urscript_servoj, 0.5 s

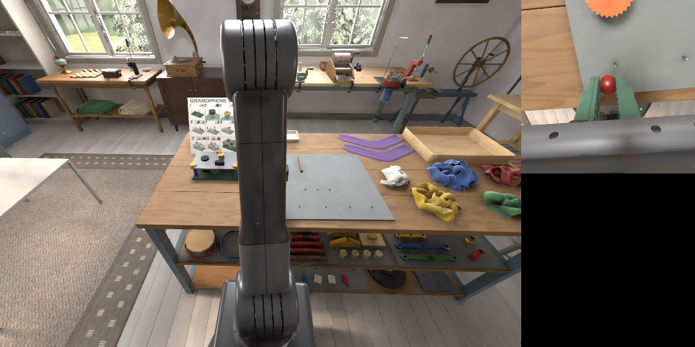R joints -7 31 102 0 47 6, 473 -13 99, 0 0 -100, 2 -100 0, 17. Torso joints 430. Base. Head 3 41. Camera -85 4 679, 75 3 -66, 5 -100 0
servoj([-0.1254, 0.5405, 1.7818, 0.0047, 0.8178, 0.0999])
rq_move(216)
set_torso([0.430])
set_base([0.000, 0.000, 0.0000])
set_head([0.0453, 0.7204])

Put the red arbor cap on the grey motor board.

servoj([-0.1043, 0.5899, 1.8236, -0.0016, 0.7271, 0.0828])
rq_move(254)
set_base([0.000, 0.000, 0.0001])
set_head([0.0432, 0.7208])
